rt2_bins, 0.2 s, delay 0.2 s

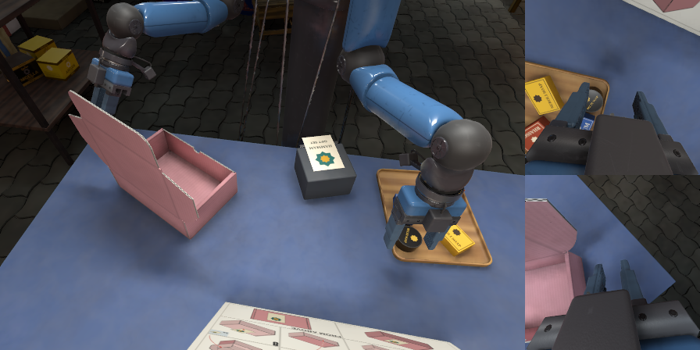R 502 -218 135, 62 0 -79, 0 -100 0, 26. L 314 499 94, 14 10 -98, 62 -78 1, 69. Base. Camera 722 452 638, -50 -39 -77, -63 78 2

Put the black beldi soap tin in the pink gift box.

0 128 128 128 128 128 128 184 128 128 128 128 128 128 68 128 128 128
